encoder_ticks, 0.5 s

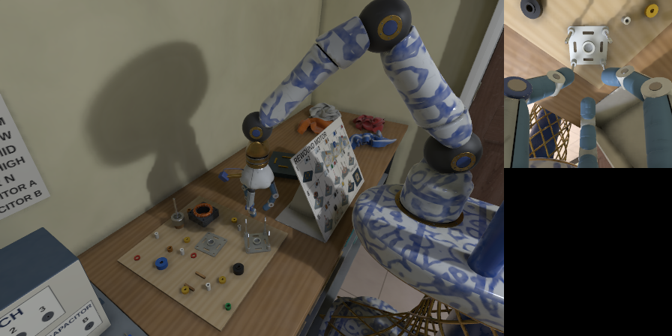R joints -29 34 0 105 0 41 106, 458 224 159, 0 0 -100, 23 -97 0, 34, tips 0 -25 147, 21 12 146, -21 12 146. Torso joints 590. Base. Camera 105 735 681, 50 -69 -53, -81 -58 0
1715,2430,2050,3248,2044,2512,3258,34,0,-25,147,21,12,146,-21,12,146,590,0,0,2048

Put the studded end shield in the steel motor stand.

1710,2489,2047,3258,2045,2439,3259,34,0,-25,147,21,13,146,-21,13,146,590,0,0,2048
